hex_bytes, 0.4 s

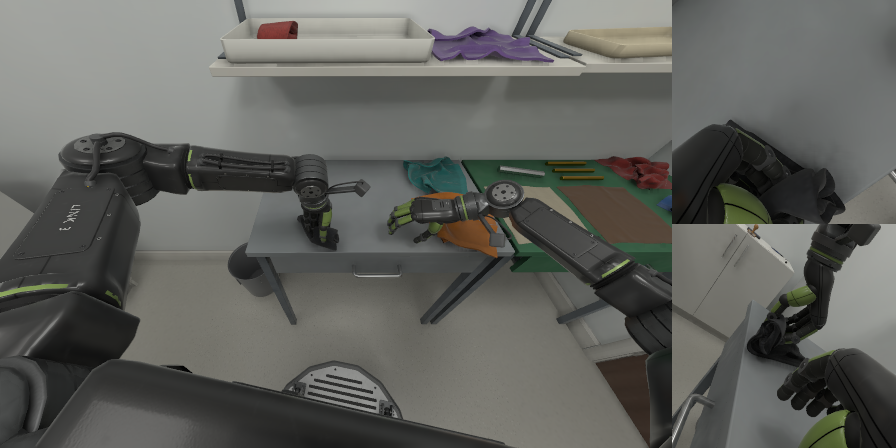R 183 471 359, -37 93 7, -91 -37 16, 62, tips 15 8 124, 21 85 126, 4 85 125, -13 86 121, -28 88 109. L -33 486 364, -2 93 -37, -4 -37 -93, 8, tips 15 -37 122, 21 -61 124, 5 -61 124, -13 -58 122, -28 -60 110. Base. Head 10 50. Camera 1302, 0 77 64, 100 0 0

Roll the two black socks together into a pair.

8008008008008008005B18008008008008008008008008008008008008008008007E27B57D655C8C56A5F29800800800800800800800800800800800800800800800800800800800800
